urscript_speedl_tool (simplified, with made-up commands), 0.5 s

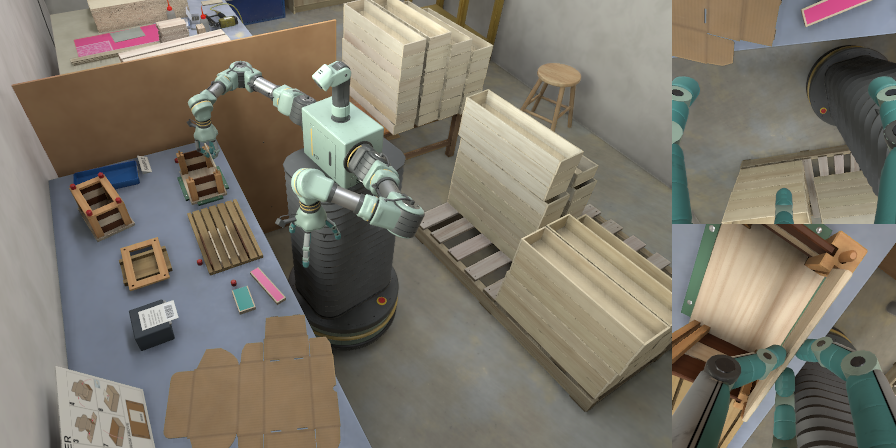R -527 1300 1677, -4 100 2, 91 3 42, 13, tips 0 -6 146, 15 10 147, -16 10 147. L -72 1125 1020, 0 100 0, -76 0 65, 142, tips 0 82 147, 71 -41 147, -71 -41 147. Base. Camera 1444, 0 72 70, 100 0 0

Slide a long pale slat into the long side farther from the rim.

right: speedl(in_tool([0.002, 0.002, 0.079, 0.00, -0.03, 0.00]), a=5)
right: rq_move(254)
right: set_thumb([0.000, 0.000, 0.000])
right: set_index([0.000, 0.000, 0.000])
right: set_middle([0.000, 0.000, 0.000])
left: speedl(in_tool([0.000, 0.000, 0.000, 0.00, 0.00, 0.00]), a=5)
left: rq_move(0)
left: set_thumb([0.000, 0.000, 0.000])
left: set_index([0.000, 0.000, 0.000])
left: set_middle([0.000, 0.000, 0.000])
set_base([0.000, 0.000, 0.000])
